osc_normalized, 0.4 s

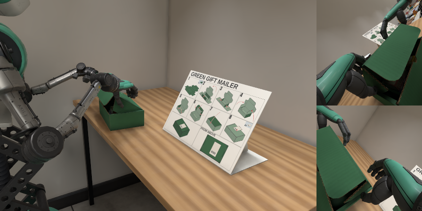R 525 -74 914, 36 23 -90, 78 47 43, 56, tips 13 12 124, 22 85 125, 4 81 125, -13 77 121, -27 79 109. L 549 138 898, 37 -44 -82, -50 65 -58, 52, tips 14 -14 125, 21 -83 126, 4 -79 126, -12 -75 122, -27 -77 109. Base. Camera 87 -1094 1265, 49 81 -32, 86 -51 1

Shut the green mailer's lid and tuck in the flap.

[-0.195, 0.084, 0.198, -0.191, 0.398, -0.438, -0.79, 0.008, -0.096, 0.001, -0.003, 0.073, 0.000, 0.000, 0.099, 0.000, 0.000, 0.122, 0.002, -0.002, 0.119, -0.022, 0.000, 0.000, 0.000, 0.000, 0.000, 0.000, -0.06, 0.000, 0.000, 0.000, 0.000, 0.000, 0.000, 0.000, 0.000, 0.000, 0.000, 0.000, 0.000, 0.000, 0.000, 0.000, 0.000, 0.000, 0.000]
